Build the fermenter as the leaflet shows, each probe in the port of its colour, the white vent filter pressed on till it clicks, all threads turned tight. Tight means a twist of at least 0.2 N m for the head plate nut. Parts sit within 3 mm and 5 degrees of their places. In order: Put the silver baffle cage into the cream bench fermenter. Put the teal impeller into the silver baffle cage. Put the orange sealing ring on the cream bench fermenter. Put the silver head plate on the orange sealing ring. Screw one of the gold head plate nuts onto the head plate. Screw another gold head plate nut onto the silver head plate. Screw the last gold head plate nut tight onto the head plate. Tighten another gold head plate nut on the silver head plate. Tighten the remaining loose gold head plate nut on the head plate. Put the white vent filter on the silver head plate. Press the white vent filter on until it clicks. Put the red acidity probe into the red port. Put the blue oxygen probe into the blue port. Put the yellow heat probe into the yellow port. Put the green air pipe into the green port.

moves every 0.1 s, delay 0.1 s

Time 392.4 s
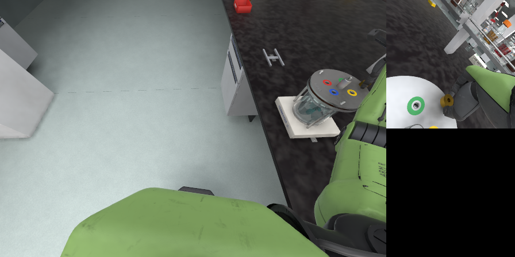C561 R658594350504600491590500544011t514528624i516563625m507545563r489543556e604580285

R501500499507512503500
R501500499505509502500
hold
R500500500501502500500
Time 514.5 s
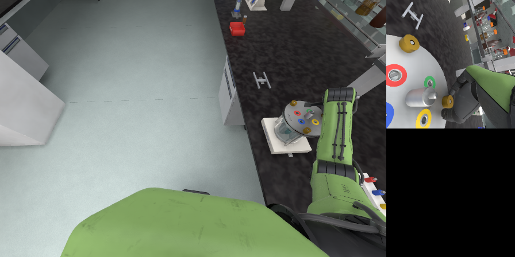C561 R656640348548585478541500591019t515523624i515571625m506543574r490541566e597606268

hold
R500501501
Rt500504500i500496500
R500500500500501501500i500495500
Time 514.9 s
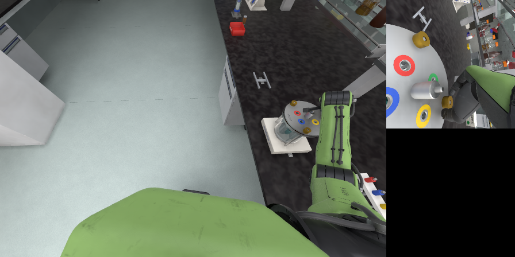C561 R656640348554582480534500594019t515523624i515571625m506544574r490541566e597607266

R500500500501502501500t500504500i500495500
R500500500501503502500t500504500i500495500
R500499500501503502500i500495500
R500499500501504502500t499500500i500498500
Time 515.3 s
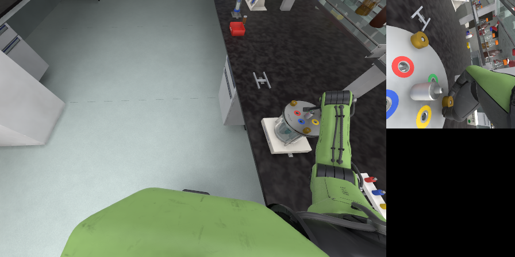C561 R656640348552583480536500593013t515527624i515566626m506544574r490541566e597606267

R501499500501505503500t500507498i501492497m500500499r500500499
R502499500503511507500t501515496i502485495m500500497r500500497
R503499500506519511500t502520494i503481493
R503498500510527515500m500500497r500500497
